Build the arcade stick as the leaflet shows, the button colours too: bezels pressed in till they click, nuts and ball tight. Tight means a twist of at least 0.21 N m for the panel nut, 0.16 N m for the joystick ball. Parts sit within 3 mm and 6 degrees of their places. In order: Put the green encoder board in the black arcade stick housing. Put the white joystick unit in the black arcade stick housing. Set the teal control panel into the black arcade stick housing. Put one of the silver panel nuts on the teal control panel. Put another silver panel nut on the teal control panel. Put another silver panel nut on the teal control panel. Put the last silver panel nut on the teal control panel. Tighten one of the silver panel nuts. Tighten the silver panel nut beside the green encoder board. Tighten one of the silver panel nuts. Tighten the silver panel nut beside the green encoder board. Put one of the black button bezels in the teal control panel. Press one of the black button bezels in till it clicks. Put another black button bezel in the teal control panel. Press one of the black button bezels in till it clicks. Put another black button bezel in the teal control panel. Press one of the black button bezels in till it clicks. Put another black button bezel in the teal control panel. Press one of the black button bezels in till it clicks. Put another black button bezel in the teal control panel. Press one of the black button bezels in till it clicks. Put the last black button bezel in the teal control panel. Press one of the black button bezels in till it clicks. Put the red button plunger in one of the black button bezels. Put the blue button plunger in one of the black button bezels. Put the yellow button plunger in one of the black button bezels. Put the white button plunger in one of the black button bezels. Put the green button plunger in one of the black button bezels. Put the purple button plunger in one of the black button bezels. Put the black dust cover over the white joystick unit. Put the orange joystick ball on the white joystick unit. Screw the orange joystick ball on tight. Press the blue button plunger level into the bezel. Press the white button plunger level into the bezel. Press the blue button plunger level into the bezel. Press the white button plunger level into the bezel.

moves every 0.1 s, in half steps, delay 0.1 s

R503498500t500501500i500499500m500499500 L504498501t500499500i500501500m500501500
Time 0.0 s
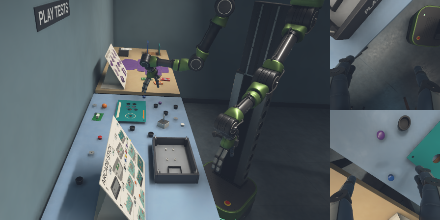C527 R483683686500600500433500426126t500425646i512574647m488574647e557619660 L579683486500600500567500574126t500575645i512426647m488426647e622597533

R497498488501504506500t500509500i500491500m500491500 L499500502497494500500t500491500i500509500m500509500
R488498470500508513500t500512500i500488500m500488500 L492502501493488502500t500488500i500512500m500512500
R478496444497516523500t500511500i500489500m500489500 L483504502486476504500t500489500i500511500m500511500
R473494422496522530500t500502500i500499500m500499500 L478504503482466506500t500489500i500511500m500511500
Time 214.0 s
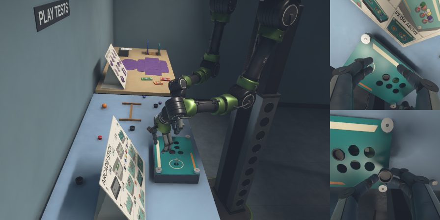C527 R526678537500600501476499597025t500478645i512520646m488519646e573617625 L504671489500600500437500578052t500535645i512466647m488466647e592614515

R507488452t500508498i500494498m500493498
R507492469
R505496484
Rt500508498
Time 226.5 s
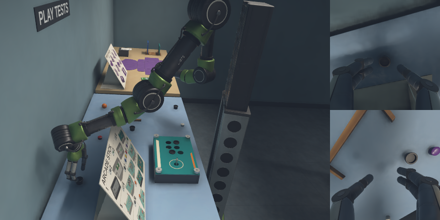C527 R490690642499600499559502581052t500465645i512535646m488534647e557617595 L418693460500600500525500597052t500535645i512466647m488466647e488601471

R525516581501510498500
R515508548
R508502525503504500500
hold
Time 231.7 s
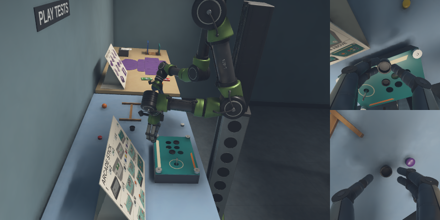C527 R494693655499600500564501577052t500465645i512535646m488534647e553617600 L501675512499600500540500592025t500521645i512481646m488479646e579606483

L636502473500514500500
L630502475498514499500
L610500480498512499500
L586500485498510499500
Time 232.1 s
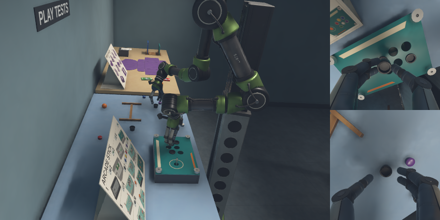C527 R494693655499600500564501577052t500465645i512535646m488534647e553617600 L522676508499600500547501588025t500521645i512481646m488479646e596595481

L561500487
L543502491501504498500
L528500494
L515500497
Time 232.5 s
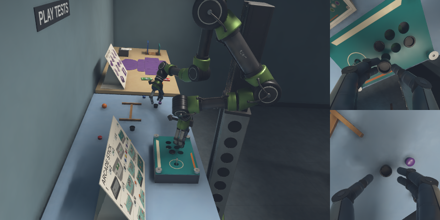C527 R494693655499600500564501577052t500465645i512535646m488534647e554617600 L531676507500600500549500587025t500521645i512481646m488479646e602589482

L506500499500502500500
hold
hold
hold
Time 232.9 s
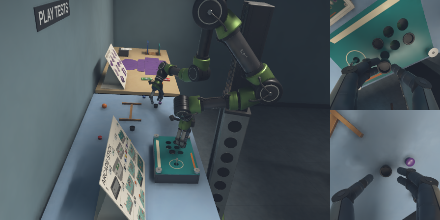C527 R494693655499600500564501577052t500465645i512535646m488534647e554617600 L532676507500600500550500587025t500521645i512481646m488479646e603589481

L500500497500510500500
L500498497500518500500
L500498497500526500500
L498498499500528500500
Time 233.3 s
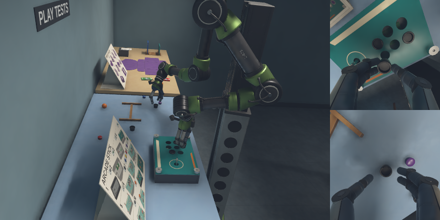C527 R494693655499600500564501577052t500465645i512535646m488534647e554617600 L532676506500600500556500583025t500521645i512481646m488479646e602589480

L500500497500522500500
Lt500489496i500509497m500511496
hold
L500500500
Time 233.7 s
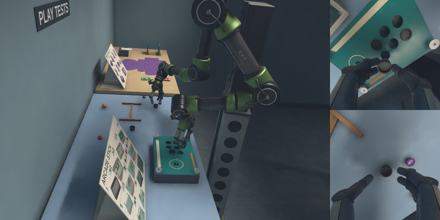C527 R494693655499600500564500577052t500465645i512535646m488534647e554617600 L532676506500600500564500577025t500522645i512481646m488479646e600590478

hold
hold
hold
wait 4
L500502497
